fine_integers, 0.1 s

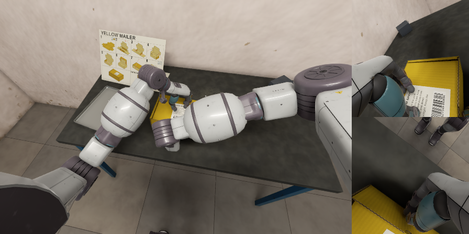R 523 91 830, 87 5 -49, -49 -1 -87, 0, tips 20 56 151, 30 67 156, 6 67 154. L 640 97 885, 1 1 -100, -61 79 0, 39, tips 22 -31 154, 30 -84 155, 4 -96 157. Base. Head 11 54. Camera 126 15 1518, 57 12 -81, 20 -98 0
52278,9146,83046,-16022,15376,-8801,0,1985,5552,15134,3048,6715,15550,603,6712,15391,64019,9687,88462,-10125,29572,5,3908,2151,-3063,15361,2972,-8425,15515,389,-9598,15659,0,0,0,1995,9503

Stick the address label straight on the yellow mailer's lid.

52949,8866,83050,-15989,15387,-8849,0,2208,5965,14996,3017,5951,15249,606,6484,15272,61651,9548,87663,-9677,29968,327,2664,2160,-3076,15362,2985,-8448,15518,689,-7998,15359,-5,-13,-1,1993,9506
